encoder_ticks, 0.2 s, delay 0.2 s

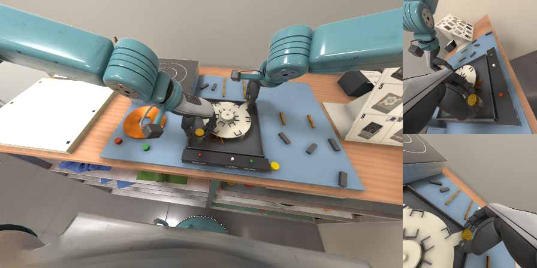R joints 127 28 -117 110 69 -68 94, 549 -110 75, 0 -1 -100, 99 -11 0, 29, tips 15 25 124, 24 68 125, 6 68 125. L joints 125 39 -109 133 78 -45 41, 392 45 75, 0 1 -100, -50 87 1, 28, tips 15 -25 125, 24 -68 125, 6 -68 125. Torso joints 237. Base. Camera 169 10 389, 57 7 -82, 13 -99 0
3497,2366,718,3301,2831,1272,3116,29,15,25,124,24,68,125,6,68,125,3465,2497,810,3559,2930,1531,2515,28,15,-25,125,24,-68,125,6,-68,125,237,0,0,2048

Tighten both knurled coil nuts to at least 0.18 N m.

3467,2491,728,3266,2989,1554,2479,29,15,25,124,24,69,125,6,69,125,3433,2394,878,3623,2758,1224,3078,29,15,-25,125,24,-68,125,6,-68,125,237,0,0,2048
